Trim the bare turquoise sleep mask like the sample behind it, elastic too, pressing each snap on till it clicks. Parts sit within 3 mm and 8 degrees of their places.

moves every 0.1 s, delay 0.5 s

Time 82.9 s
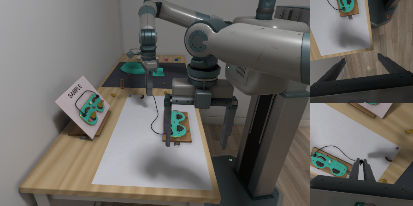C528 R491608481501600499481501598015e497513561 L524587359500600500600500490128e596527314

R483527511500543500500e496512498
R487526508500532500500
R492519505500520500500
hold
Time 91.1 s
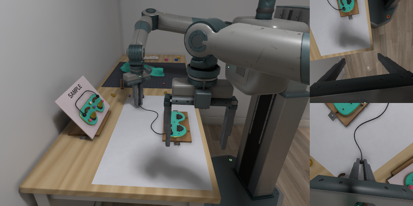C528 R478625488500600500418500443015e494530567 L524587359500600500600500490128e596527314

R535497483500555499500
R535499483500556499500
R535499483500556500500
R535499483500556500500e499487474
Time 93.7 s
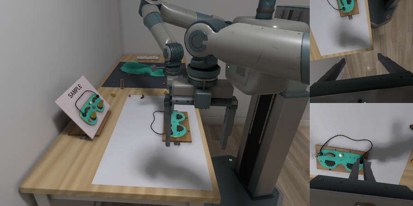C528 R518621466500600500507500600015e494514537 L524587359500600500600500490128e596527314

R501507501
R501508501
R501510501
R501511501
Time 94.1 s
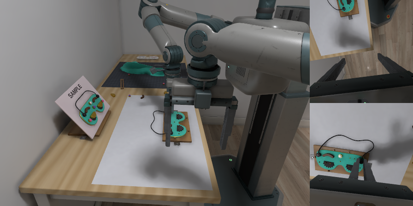C528 R518623466500600500506500600015e493516537 L524587359500600500600500490128e596527314

hold
hold
hold
R501508501
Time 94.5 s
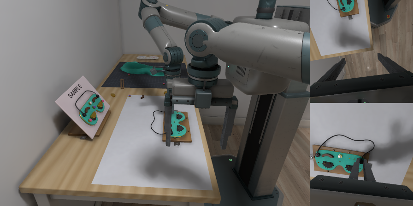C528 R518624466500600500506500600015e493516537 L524587359500600500600500490128e596527314

hold
R501507501
R501503501
R501500501499500500510
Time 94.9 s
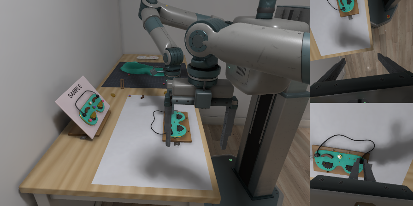C528 R518625466500600500506500600015e493517536 L524587359500600500600500490128e596527315

R501499501499500500507
R501497501
R501492502500500500500e502493501
R501485503500499500500e504488503
R500478509500494500500
R500475518500486500513
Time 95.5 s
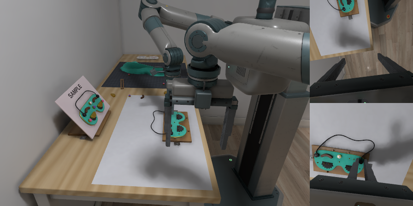C528 R518625466500600500506500600025e493517537 L524587359500600500600500490128e596527315

R499478535500473500500
R498484550500461500500
R497491563500451500500e510498567
R497496569500446500500e514502574
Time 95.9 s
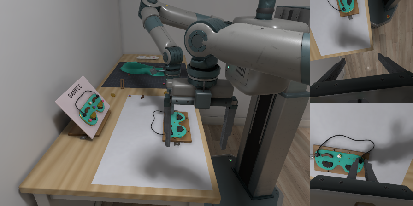C528 R518622466500600500505500600022e494514538 L524587359500600500600500490128e596527314

R497499572500443500500e519504577
R498500572500442500500e524507579
R498500573500442500500e530508580
R498500573500442500500e536510579
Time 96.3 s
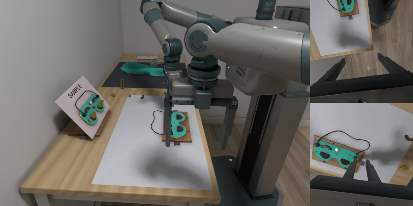C528 R517616477500600500475500597035e496511554 L524587359500600500600500490128e596527315

R498504572501443500500e539514576
R498508567501446501500
R499515555500455501500e535527558
R499519541500467500500e525533542
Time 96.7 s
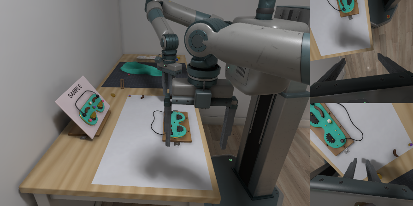C528 R516616497500600499429501571035e501512573 L524587359500600500600500490128e596527314

R500520525501480500500e512529524
R500516512
R501511504
R501506501
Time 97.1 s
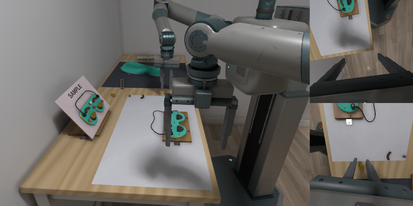C528 R515617522500600499400500510035e516518603 L524587359500600500600500490128e596527314

R501502501500499500500
R501501501
hold
hold
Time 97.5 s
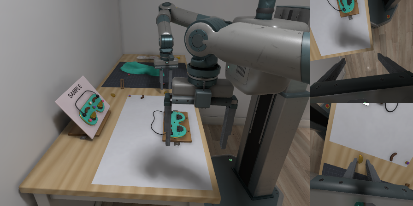C528 R514623530500600500401500487035e519525609 L524587360500600500600500490128e596527314

hold
hold
hold
hold
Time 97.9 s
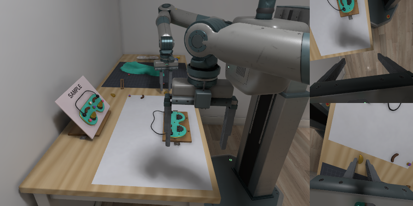C528 R514624530500600500401500486035e519526609 L524587359500600500600500490128e596527314

R501499500
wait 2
R502504500
R502508500
R503511500
R502511500
R501509500
hold
R501503501
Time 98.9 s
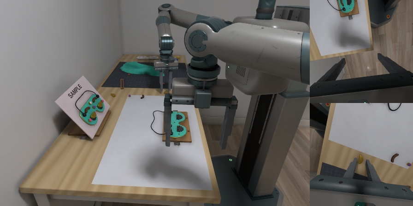C528 R515625530500600500401500486035e518527609 L524587359500600500600500490128e596527314

hold
hold
R501500500500500500465
hold
